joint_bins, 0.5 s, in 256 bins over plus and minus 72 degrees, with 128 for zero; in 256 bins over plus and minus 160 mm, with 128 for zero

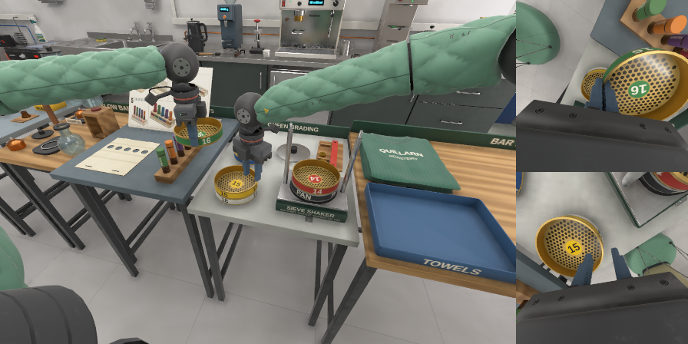R joints 111 -2 -112 94 -69 67 103, 638 283 115, -1 0 -100, -26 -97 0, 34. L joints 125 77 -116 124 100 -93 -18, 591 444 221, 0 0 -100, 89 46 0, 3. Torso joints 541. Camera 141 43 553, 72 32 -61, 41 -91 0

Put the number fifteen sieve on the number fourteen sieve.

124 126 124 128 123 123 130 79 128 128 128 128 128 128 128 0 128
